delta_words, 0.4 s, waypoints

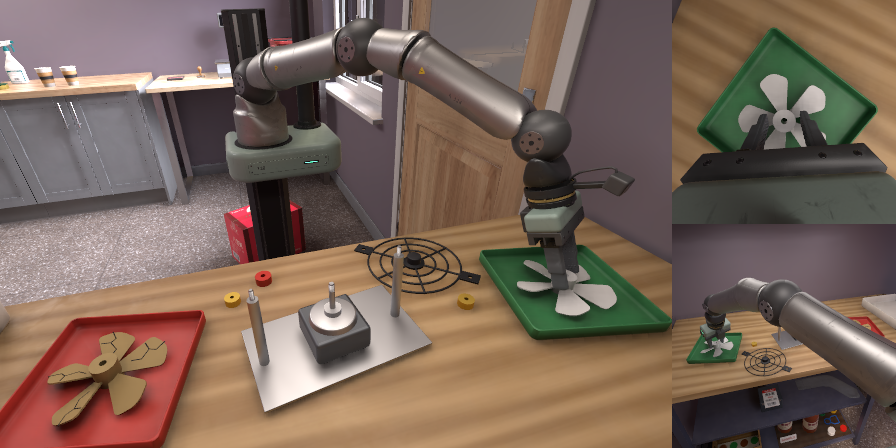R 357 371 462, 28 92 -27, -70 0 -71, 46. Base. Camera 1258, -2 50 86, 100 3 0

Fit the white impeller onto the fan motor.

R close 46
